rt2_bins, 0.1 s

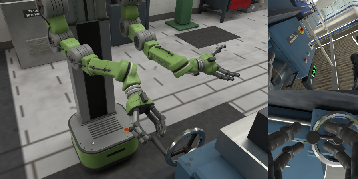R 768 -87 901, 89 -8 -45, 0 98 -18, 33, tips 18 -24 146, 18 24 146, -18 24 146, -18 -24 146. L 585 424 945, 12 99 -12, -83 17 53, 126, tips 18 74 147, 18 -74 147, -18 -74 147, -18 74 147. Camera 1173 -374 1437, -71 39 -58, 48 88 0

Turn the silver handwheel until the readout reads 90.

0 135 128 128 128 128 128 239 128 128 128 128 128 128 128 128 128 128 128 128 128 138 128 128 128 128 0 128 128 128 128 128 128 128 128 128 128 128 128
